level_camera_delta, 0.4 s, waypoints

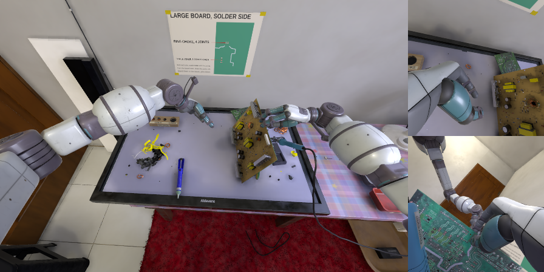R 260 510 467, -80 59 8, -60 -80 -6, 0, tips 22 51 152, 31 69 154, 6 70 153. L 28 570 528, 69 61 -38, 8 -60 -80, 12, tips 21 -35 153, 23 -81 155, 9 -55 93. Base. Head 0 52. Camera 1316, 0 78 62, 100 0 0

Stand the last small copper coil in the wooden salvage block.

R500499500500500501500t501521491i498483492m500489493 L564476453467461492499t500500499i500500500m500501500 B500500500
